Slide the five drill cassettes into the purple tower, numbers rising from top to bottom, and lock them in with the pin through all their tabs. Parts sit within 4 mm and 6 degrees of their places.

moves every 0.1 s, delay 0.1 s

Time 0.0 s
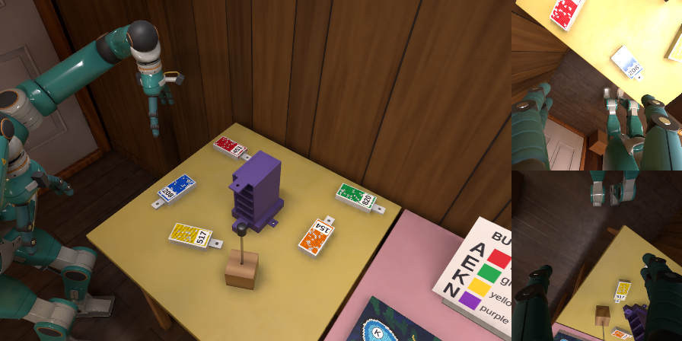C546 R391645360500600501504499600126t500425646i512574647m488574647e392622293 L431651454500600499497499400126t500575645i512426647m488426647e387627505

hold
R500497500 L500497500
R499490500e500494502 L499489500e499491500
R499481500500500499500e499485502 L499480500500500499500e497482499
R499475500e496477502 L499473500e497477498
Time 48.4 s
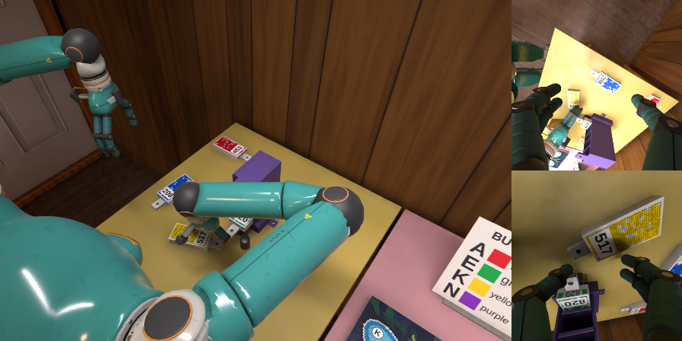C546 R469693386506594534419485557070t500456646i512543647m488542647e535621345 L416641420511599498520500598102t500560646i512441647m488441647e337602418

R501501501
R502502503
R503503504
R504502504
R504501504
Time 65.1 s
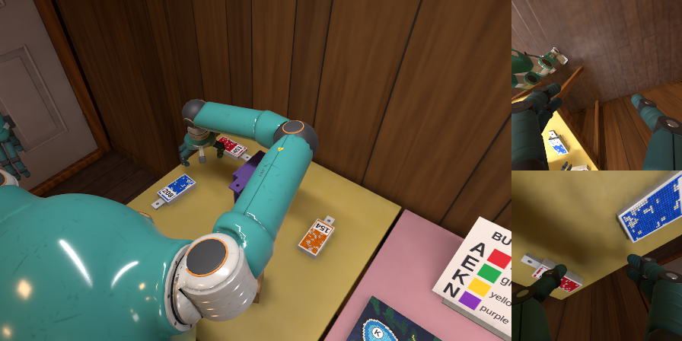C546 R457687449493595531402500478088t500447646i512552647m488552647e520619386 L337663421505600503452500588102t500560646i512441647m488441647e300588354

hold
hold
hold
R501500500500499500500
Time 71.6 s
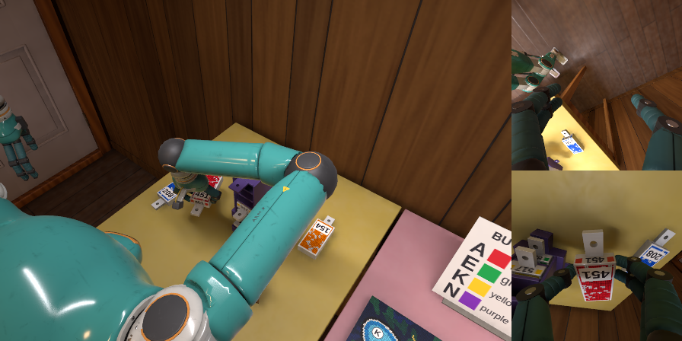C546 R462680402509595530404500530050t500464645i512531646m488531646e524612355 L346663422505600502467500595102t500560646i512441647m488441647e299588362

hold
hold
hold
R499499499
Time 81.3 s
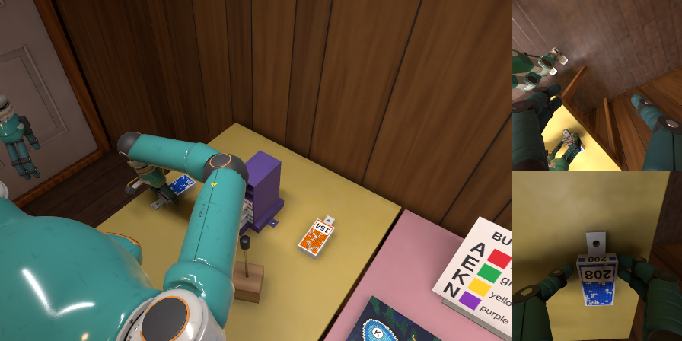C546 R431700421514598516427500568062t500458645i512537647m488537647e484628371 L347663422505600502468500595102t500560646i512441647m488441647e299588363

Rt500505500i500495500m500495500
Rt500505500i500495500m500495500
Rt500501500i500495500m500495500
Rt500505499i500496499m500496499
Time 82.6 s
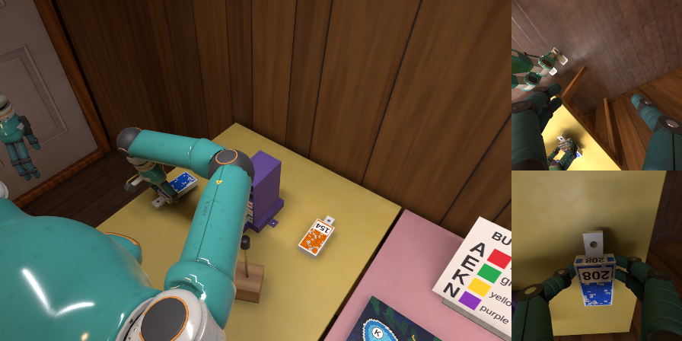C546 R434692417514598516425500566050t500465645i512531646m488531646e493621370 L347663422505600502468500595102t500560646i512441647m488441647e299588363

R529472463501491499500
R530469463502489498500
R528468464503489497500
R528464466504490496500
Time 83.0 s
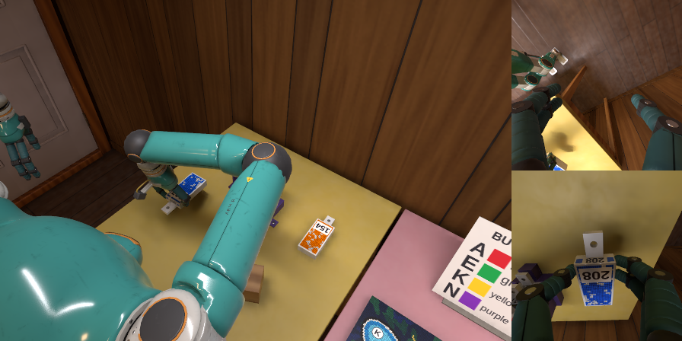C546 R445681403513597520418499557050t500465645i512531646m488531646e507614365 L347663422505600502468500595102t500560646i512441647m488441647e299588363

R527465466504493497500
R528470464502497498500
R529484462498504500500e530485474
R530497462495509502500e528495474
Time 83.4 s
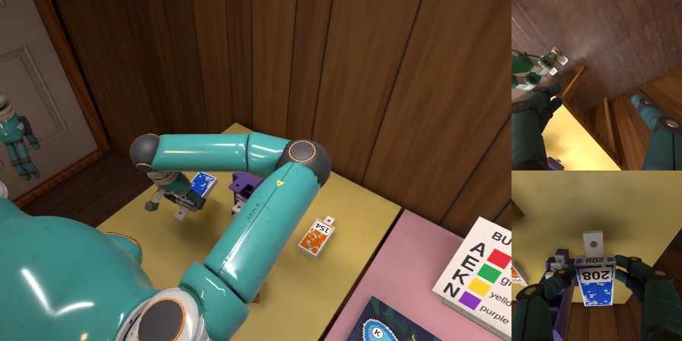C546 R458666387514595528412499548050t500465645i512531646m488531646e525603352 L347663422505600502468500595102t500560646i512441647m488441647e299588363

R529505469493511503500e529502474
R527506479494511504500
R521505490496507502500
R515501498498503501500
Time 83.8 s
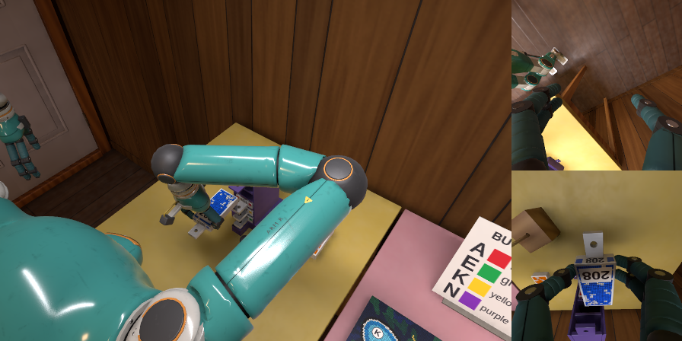C546 R469668375513597519420499560050t500465645i512531646m488531646e534604344 L347663422505600502468500595102t500560646i512441647m488441647e299588363

R508499501
hold
hold
R501500504501500499500
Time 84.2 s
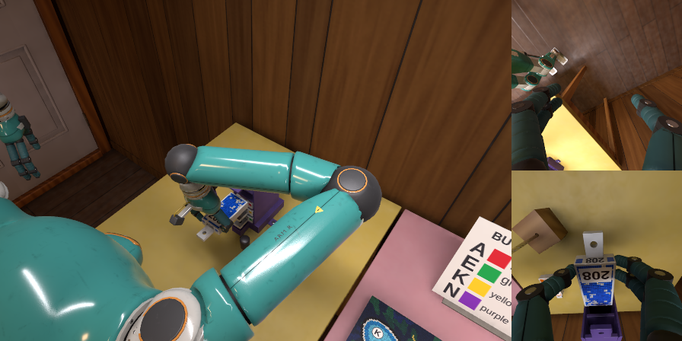C546 R474668375512598517421499562050t500465645i512531646m488531646e537604340 L347663422505600502468500595102t500560646i512441647m488441647e299588363

R502500508502501498500
R504500510
R506500510
R508500510
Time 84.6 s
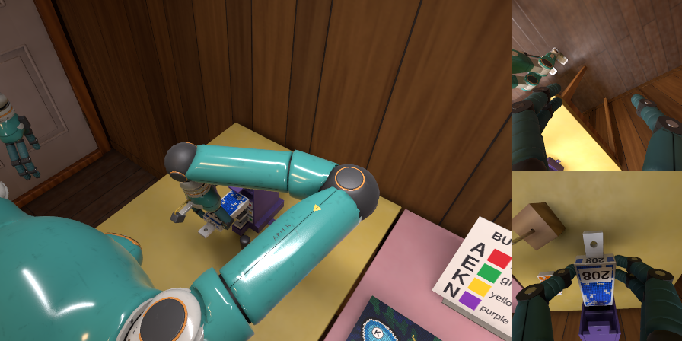C546 R475668378514597518422500562050t500465645i512531646m488531646e537604341 L347663422505600502468500595102t500560646i512441647m488441647e299588363

R509500510
R511500514
R514501517
R516501520
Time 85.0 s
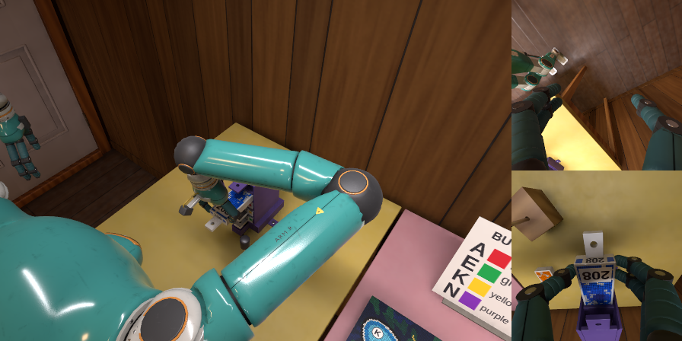C546 R478668383514597518422500562050t500465645i512531646m488531646e538605339 L347663422505600502468500595102t500560646i512441647m488441647e299588363

R516500520
R513500517
R510500512
R506500506
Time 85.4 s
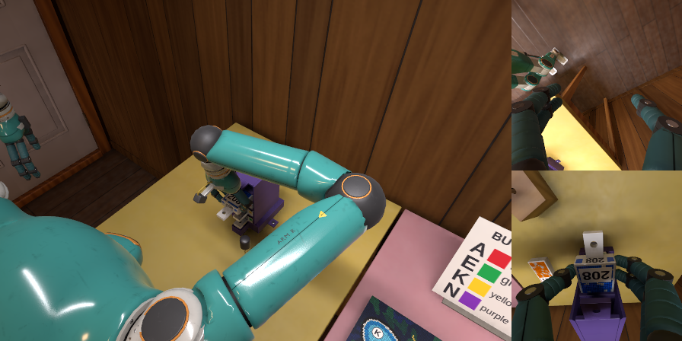C546 R485668391514597518422500562050t500465645i512531646m488531646e539607338 L347663422505600502468500595102t500560646i512441647m488441647e299588363

hold
hold
hold
R499500500t500515497i500488498m500488498
R499501500t500501500i500499500m500499500
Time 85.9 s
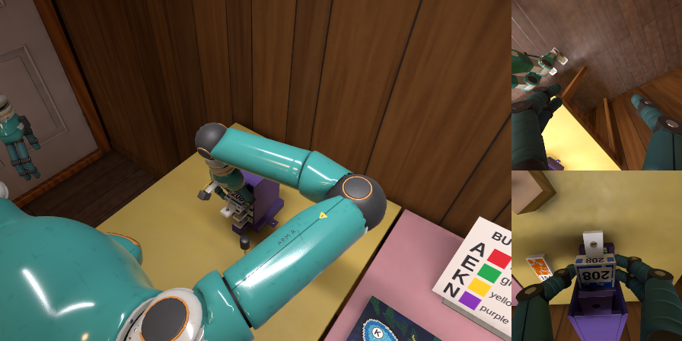C546 R486668392514597518422500562050t500465645i512531646m488531646e539607338 L347663422505600502468500595102t500560646i512441647m488441647e299588363

Rt500499500i500501500m500501500
Rt500498500i500503500m500503500
R496500496t500497500i500504500m500504500
R490501491t500493500i500509500m500510500e498496502
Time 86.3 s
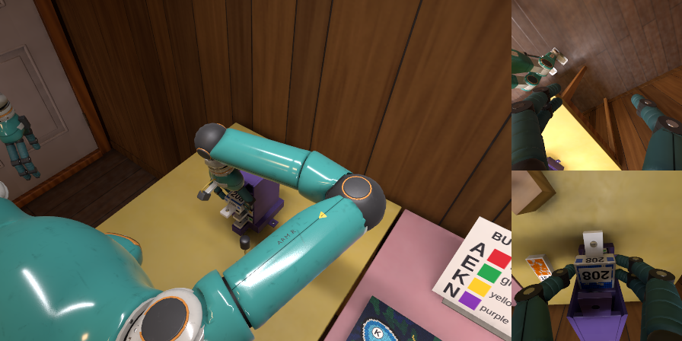C546 R485668392514597518422500562056t500461645i512535647m488535647e539607338 L347663422505600502468500595102t500560646i512441647m488441647e299588363

R482502484501499499500t500493500m500508500
R477504480t500497500i500506500
R474505481
R475504486
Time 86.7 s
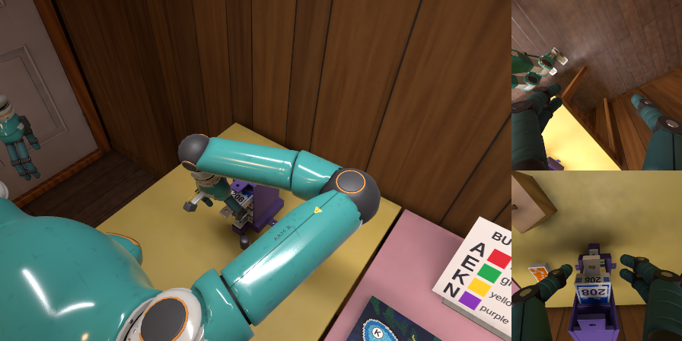C546 R476670384515597519421500562069t500456645i512542647m488542647e536606342 L347663422505600502468500595102t500560646i512441647m488441647e299588363

R477503497500500500500
R481502509
R493502517500500500500
R505501519
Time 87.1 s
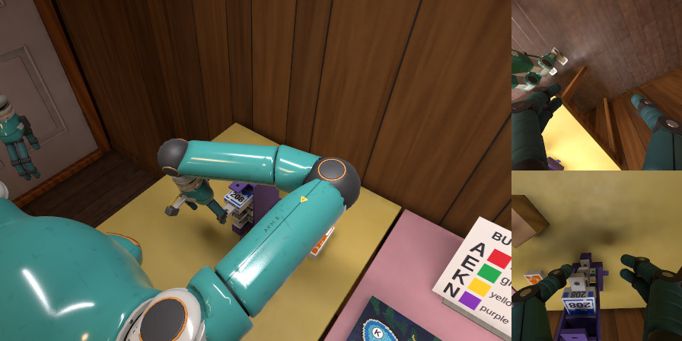C546 R469671386515597520421500562069t500456645i512542647m488542647e530607348 L347663422505600502468500595102t500560646i512441647m488441647e299588363

R512500518
R513499516
R512499514
R509499511
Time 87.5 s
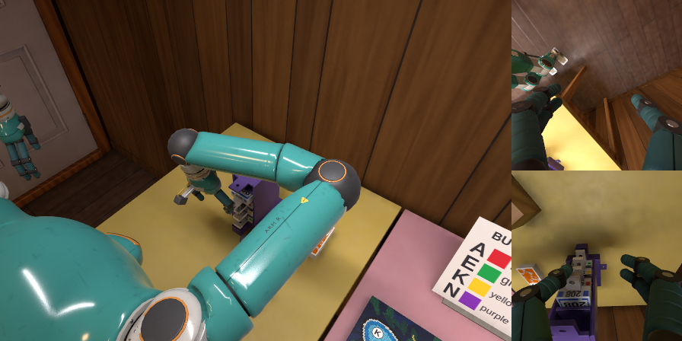C546 R474671393515597519421500562069t500456645i512542647m488542647e532608347 L347663422505600502468500595102t500560646i512441647m488441647e299588363

R506499508e500497499
R504500505
R503500503
hold
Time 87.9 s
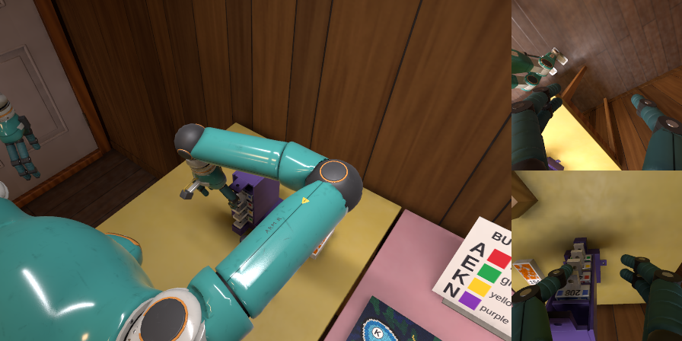C546 R476670396515597519421500562069t500456645i512542647m488542647e532607347 L347663422505600502468500595102t500560646i512441647m488441647e299588363

hold
R497500497t500496501i500504500m500504500
R495499493500501499500t500489501i500510500m500510500
R496498491500507500500t500489500i500509500
R500494490500514500500t500495500
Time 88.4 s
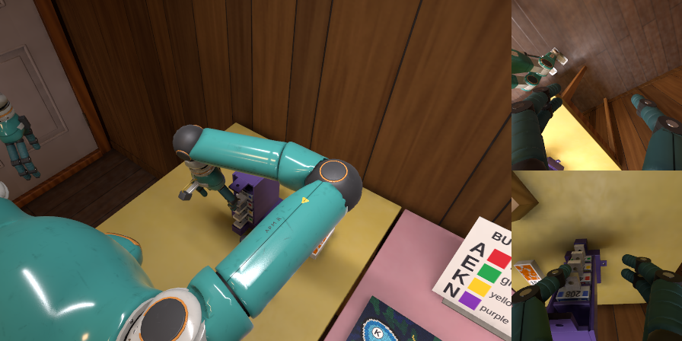C546 R475670394516597519423500564082t500449646i512548647m488548647e531607347 L347663422505600502468500595102t500560646i512441647m488441647e299588363

R503480489499524501500
R505465488498532502500t500501500
R508455487498535503500e499473491
R512453488498535503500e502471486
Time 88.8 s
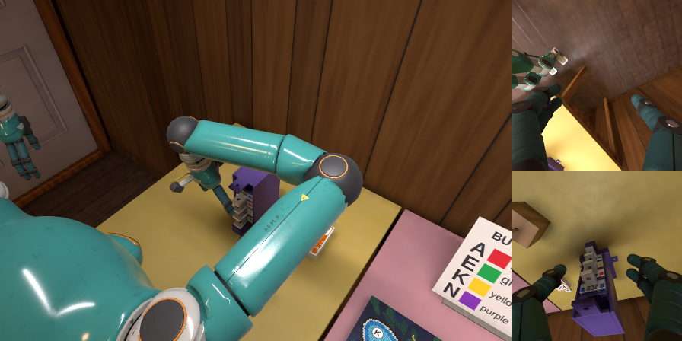C546 R476662389519597512447500585088t500447646i512552647m488552647e531602346 L347663422505600502468500595102t500560646i512441647m488441647e299588363

R521458489499536503500
R530469491499536503500
R540486493500536502500
R547501495500536501500
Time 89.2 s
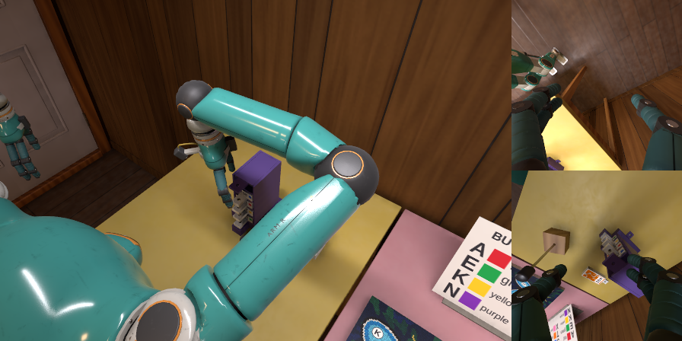C546 R486644384517599500504500600088t500447646i512552647m488552647e536593336 L347663422505600502468500595102t500560646i512441647m488441647e299588363

R550514498500536501500
R549522501500535500500
R546529503499536499500e512513486
R543532504499537498500e509512490
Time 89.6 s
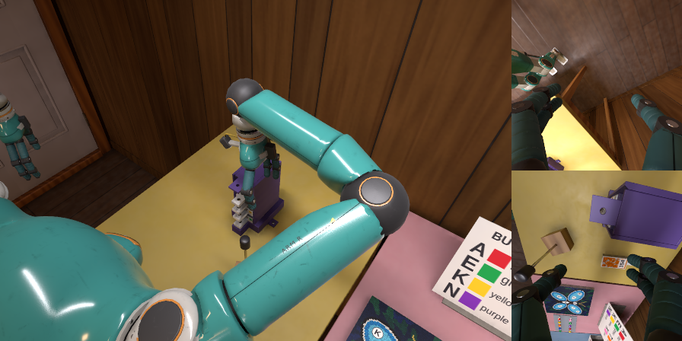C546 R508650383513599491555500584088t500447646i512552647m488552647e543598327 L347663422505600502468500595102t500560646i512441647m488441647e299588363

R539533506500536498500e507514494
R536534507500536499500e505516499
R533533508499536499500e503515502
R531533508499537499500
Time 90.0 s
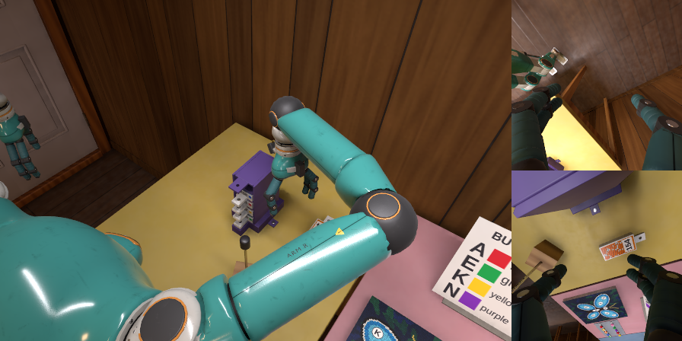C546 R524665386507598484591501542088t500447646i512552647m488552647e546604326 L347663422505600502468500595102t500560646i512441647m488441647e299588363

R529531509499536499500
R528531509499536499500
R526530508499536499500
R525527507499536499500
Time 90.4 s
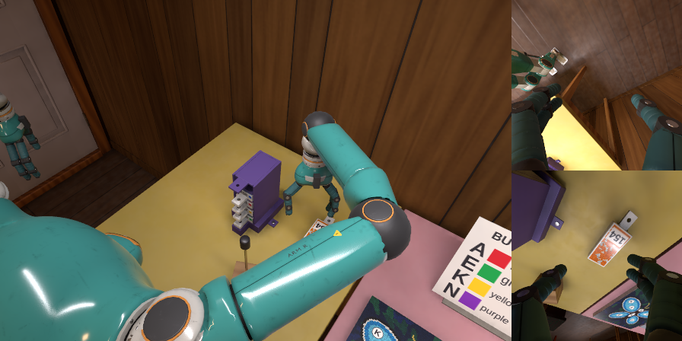C546 R536678390497598480599501489088t500447646i512552647m488552647e546612328 L347663422505600502468500595102t500560646i512441647m488441647e299589362

R521521506500532499500
R517515504500525499500e499506503
R512508502501517500500
R507504501501511500500
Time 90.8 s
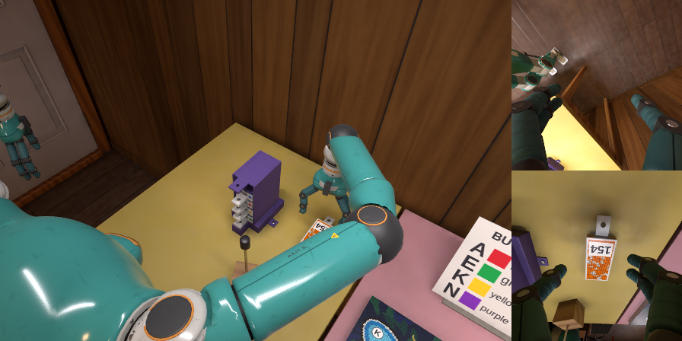C546 R545687393489598482585500448088t500447646i512552647m488552647e546616329 L347663422505600502468500595102t500560646i512441647m488441647e299588363

hold
hold
R500500500500500500500
hold
Rt500504500i500496500m500496500
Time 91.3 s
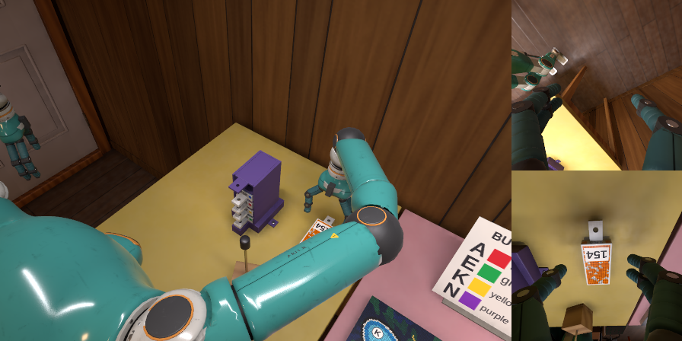C546 R546687393488598483582500442088t500447646i512552647m488552647e546616329 L347663422505600502468500595102t500560646i512441647m488441647e299588363

R500504500t500505500i500495500m500495500
R500508501i500495500m500495500
R500513501i500495500m500495500
R500516502t500502500i500495500m500495500
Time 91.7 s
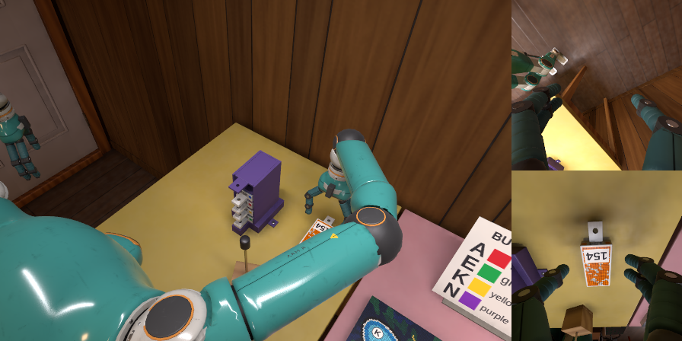C546 R546690393488598483582500442079t500451646i512547647m488547647e546618330 L347663422505600502468500595102t500560646i512441647m488441647e299588363

R500517501i500495500m500495500
R501517500500501499500t500503500i500495500m500495500
R501514500t500503500i500495500m500495500
R500510500500500500500t500504500i500495500m500495500
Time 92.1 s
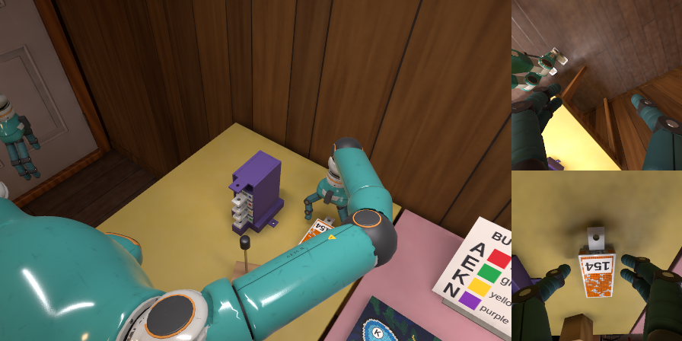C546 R546696393488598483581500442072t500453646i512542647m488542647e545621331 L347663422505600502468500595102t500560646i512441647m488441647e299588363

R499506500i500495500m500495500
R499504500t500504500i500495500m500495500
R500502500t500505500i500495500m500495500
Ri500495500m500495500
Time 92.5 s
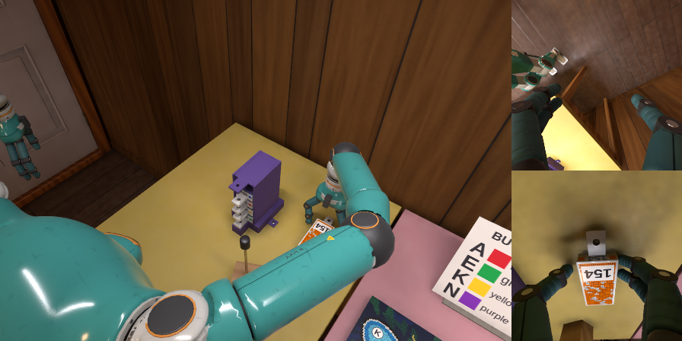C546 R546699393488598483581500442063t500457646i512537647m488537647e545623331 L347663422505600502468500595102t500560646i512441647m488441647e299588363

Rt500505500i500495500m500495500
Rt500505500i500495500m500495500
Rt500501500i500495500m500499500
Rt500506499i500496499m500496499
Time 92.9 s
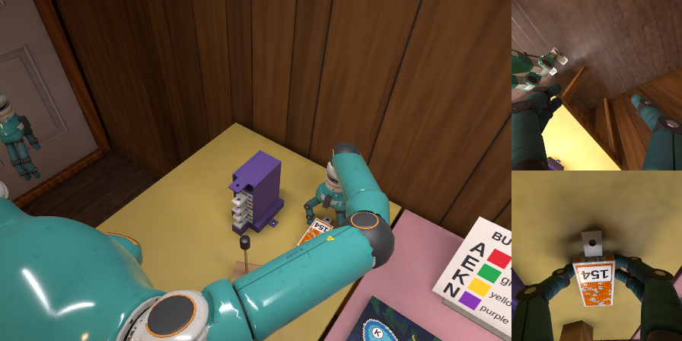C546 R546700393488598483581500442053t500461646i512531647m488532647e545623331 L347663422505600502468500595102t500560646i512441647m488441647e299588363

Rt500517496i500488497m500487497
Rt500528492i500481494m500480494
R500499500t500530491i500479494m500478494
R500494500t500530491i500477494m500477494
R499489500500499500500
